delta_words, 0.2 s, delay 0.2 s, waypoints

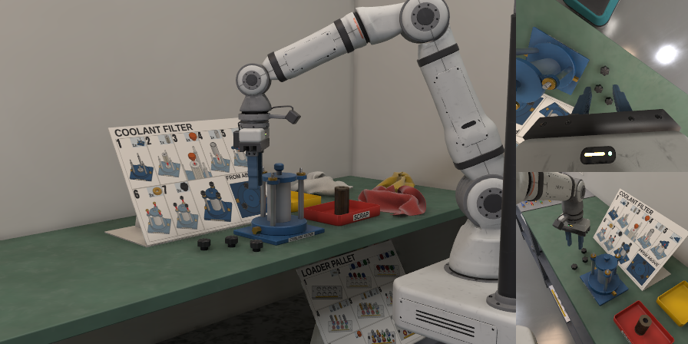R -8 247 1413, 0 100 -1, -18 -1 -98, 39. Camera 401, 0 16 99, 100 1 0

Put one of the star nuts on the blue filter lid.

R down 98 near 10 ccw 17
